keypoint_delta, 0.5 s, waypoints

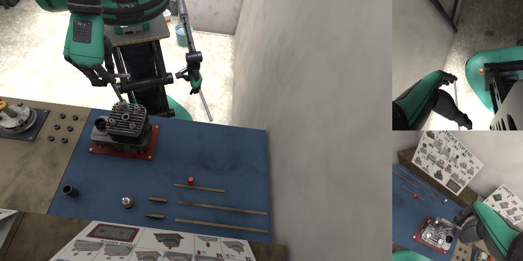R -179 384 350, 2 99 15, -13 16 -98, 2, tips 15 37 124, 23 53 126, 7 55 125, -10 42 57, -22 41 52. L -1 886 777, -44 76 48, -61 -65 46, 96, tips 15 12 123, 21 -106 124, 4 -106 125, -13 -107 122, -28 -104 102. Base. Camera 1522, 5 87 48, 100 -6 0

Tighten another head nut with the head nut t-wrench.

R495501515481500494496499504t500505498i500498499m500496498r500500500l500500501 L500500500 B500500500
